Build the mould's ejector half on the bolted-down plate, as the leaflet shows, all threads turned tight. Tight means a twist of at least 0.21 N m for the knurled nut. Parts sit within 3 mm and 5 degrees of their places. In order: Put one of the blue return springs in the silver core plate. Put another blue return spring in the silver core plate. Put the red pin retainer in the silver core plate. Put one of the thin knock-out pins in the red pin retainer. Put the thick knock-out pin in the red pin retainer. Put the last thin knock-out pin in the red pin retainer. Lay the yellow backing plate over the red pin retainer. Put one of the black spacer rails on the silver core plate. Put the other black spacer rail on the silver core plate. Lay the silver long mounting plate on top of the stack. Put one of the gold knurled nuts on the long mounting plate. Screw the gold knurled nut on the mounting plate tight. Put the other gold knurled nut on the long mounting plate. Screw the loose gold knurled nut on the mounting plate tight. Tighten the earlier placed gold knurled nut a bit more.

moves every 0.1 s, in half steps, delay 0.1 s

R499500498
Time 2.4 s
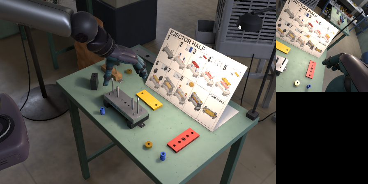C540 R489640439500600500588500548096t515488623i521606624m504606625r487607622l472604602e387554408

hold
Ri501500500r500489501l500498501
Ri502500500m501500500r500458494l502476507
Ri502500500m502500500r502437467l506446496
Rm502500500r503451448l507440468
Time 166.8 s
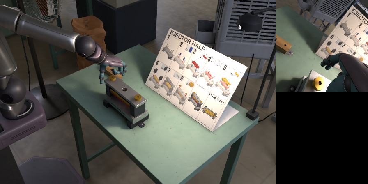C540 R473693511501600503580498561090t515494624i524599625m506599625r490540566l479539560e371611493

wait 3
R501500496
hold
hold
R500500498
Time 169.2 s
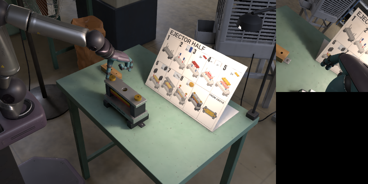C540 R480695521500600500579500561093t518492624i524599625m506599625r490540566l479539560e378611494

R470494460t499502500
R469492433504500499500t497498499
R470492427507500498500
R478494445
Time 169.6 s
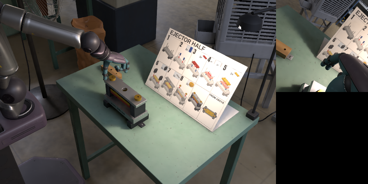C540 R475694515500600501580499561089t516496625i524599625m506599625r490540566l479539560e374611493

R487496470504500499500t499499500
hold
hold
hold
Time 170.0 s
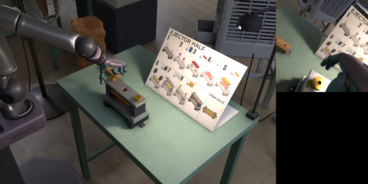C540 R473693510501600503580497561090t515494624i524599625m506599625r490540566l479539560e371611493

hold
R500502500500492500500t500512500i500488500m501488500
R500504500500482500500
R500504498500472500500t500510500i500489500m500488500
R500502498500466500500t500510500i500488500m500488500
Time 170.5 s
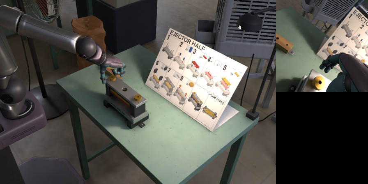C540 R473694510501600503576497565068t515505625i524588625m507588625r490540566l479539560e372611493

R500502500499466498500t500511500i500488500m500488500
R500502500499470498500t500510500i500488500m500488500
R498500500499480498500t500509500i500488500m500487500
R498500500t500509500i500488500m500487500
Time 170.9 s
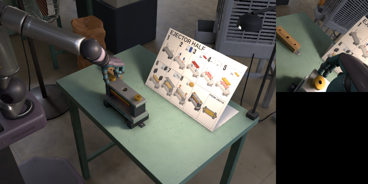C540 R473694510501600502563497578042t515517625i524574626m506574626r490540566l479539560e377611493

Rt500510500i500488500m500488500
Rt500512500i500499500m500499500
Rt500502499i500497499m500497498
Rt501509496i499492497m499492496r500500498l500500499
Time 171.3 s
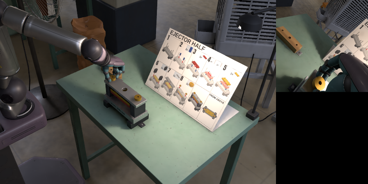C540 R474694511501600502560497580024t515527625i524566626m507566626r490540566l479539560e378611493

Rt502520492i498485495m499486494r500500497l501500497
Rt503527490i497482494m499483493
Rr500500497l501501497
Rt502527490r500500497
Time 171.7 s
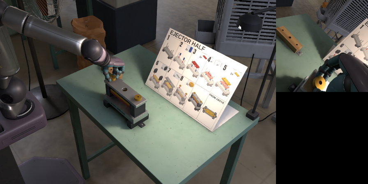C540 R474695511501600502560497580020t515528623i524564625m505563625r490540563l479539557e378611493

Rr500500497l500500498
Rr500500497l500500498
hold
Ri497483494r500501497l500501498
hold
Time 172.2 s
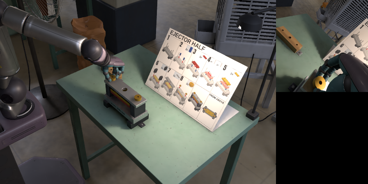C540 R473694511501600502560497580020t515528624i524564625m505563625r491540559l479540554e378611493

hold
Rr499501499l500501498
R499498498498504500500
R499498498498526500500
R499498498500550500500r500502499
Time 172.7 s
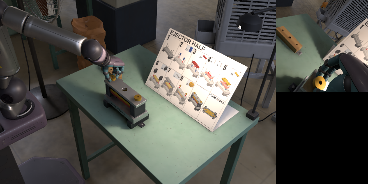C540 R473694511501600502561497579020t515528624i524564625m505563625r490541557l478541551e377611493

R499498498500566498500
R499498498500570498500
R499498498500566498500
R499498498500562500500
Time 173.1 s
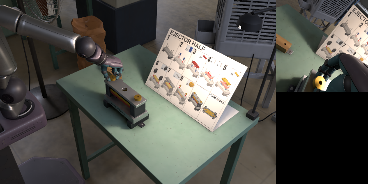C540 R473695511502600502582498557020t515529623i525564625m505563625r490543556l478542551e370611493

R499498498500558500500
R499498498500554500500
R499498498500550500500
R498498500500548500500
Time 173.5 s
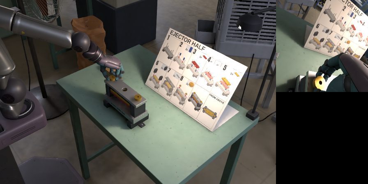C540 R473695511502600501597498526020t515529623i525564625m505563625r490543556l478542551e365611493

R500498498500548500500
R500498498500550500500
R500500500500554500500
R500500500500558500500
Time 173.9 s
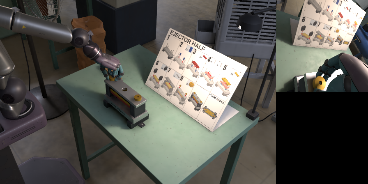C540 R473695511502600500600498499020t514528624i525564625m505562625r490543556l478542551e364611493

R500498498498564500500
R500498498499570498500
R500498498499580498500
R500498498500588498500
